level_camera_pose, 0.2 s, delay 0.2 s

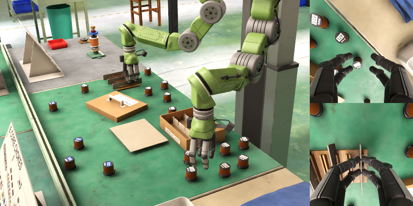R -151 739 1855, 0 100 0, 43 0 -90, 0, tips 18 -8 146, 18 7 146, -18 7 146, -18 -7 146. L 117 682 1026, 0 100 0, -37 0 -93, 43, tips 18 30 147, 18 -29 146, -18 -29 146, -18 29 146. Base. Camera 779, -2 43 90, 100 5 0
R462685714500600500543500410000t500500500i500500500m500500500r500500500 L529671507500600500463500407043t500500500i500500500m500500500r500500500 B500500500

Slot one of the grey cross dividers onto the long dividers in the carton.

R462681714500600500543500410000t500513495i500482491m500482491r500519490
